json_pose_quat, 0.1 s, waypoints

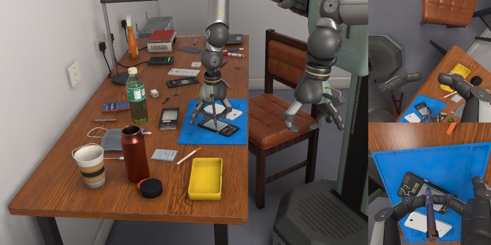R 521 -139 61, -1 -1 -100, 85 -52 0, 5, tips 0 -13 129, 23 81 144, 0 10 131, -23 81 144. L 473 287 217, 18 1 -98, 98 -2 18, 26, tips 0 23 129, 23 -102 129, 0 -21 131, -23 -102 129. Base. Camera 1066 996 770, -30 -81 -49, -92 39 -8
{"right": {"position": [0.521, -0.139, 0.061], "rotation": [0.003, 0.872, 0.490, -0.005], "gripper": 0.005, "thumb": [0.000, -0.013, 0.129], "index": [0.023, 0.081, 0.144], "middle": [0.000, 0.010, 0.131], "ring": [-0.023, 0.081, 0.144]}, "left": {"position": [0.473, 0.287, 0.217], "rotation": [0.062, 0.711, 0.698, 0.069], "gripper": 0.026, "thumb": [0.000, 0.023, 0.129], "index": [0.023, -0.102, 0.129], "middle": [0.000, -0.021, 0.131], "ring": [-0.023, -0.102, 0.129]}, "base": [0.000, 0.000, 0.000]}

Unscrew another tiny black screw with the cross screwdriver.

{"right": {"position": [0.521, -0.139, 0.065], "rotation": [0.003, 0.878, 0.479, -0.006], "gripper": 0.000, "thumb": [0.000, 0.008, 0.113], "index": [0.023, 0.082, 0.144], "middle": [0.000, -0.023, 0.099], "ring": [-0.023, 0.082, 0.144]}, "left": {"rotation": [0.064, 0.710, 0.698, 0.063], "gripper": 0.027, "thumb": [0.000, 0.024, 0.129]}}
